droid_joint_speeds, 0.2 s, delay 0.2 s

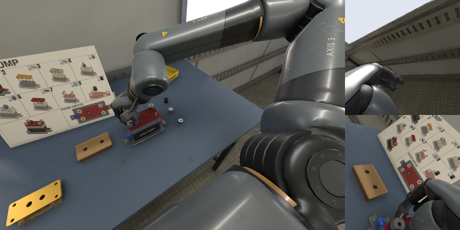R joints 116 81 -103 129 -93 47 -135, 431 -63 940, -1 -1 -100, 86 51 -1, 7, tips 17 30 123, 25 62 125, 6 45 63, -14 43 56. L joints -35 59 64 135 61 -101 45, 312 567 1011, 0 1 -100, -70 -71 -1, 96, tips 17 13 122, 29 -106 123, 6 -107 125, -18 -107 121. Torso joints 532. Base. Camera 117 -41 1285, 57 -35 -74, -52 -85 0

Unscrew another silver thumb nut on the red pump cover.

[0.01, 0.00, 0.00, 0.00, 0.00, 0.00, 0.00, 0.88, -0.004, -0.013, 0.001, 0.001, 0.008, -0.001, 0.000, 0.000, 0.000, 0.000, 0.000, 0.000, 0.00, 0.00, 0.00, 0.00, 0.00, 0.00, 0.00, 0.00, 0.000, 0.000, 0.000, 0.000, 0.000, 0.000, 0.000, 0.000, 0.000, 0.000, 0.000, 0.000, 0.000, 0.000, 0.000, 0.00]
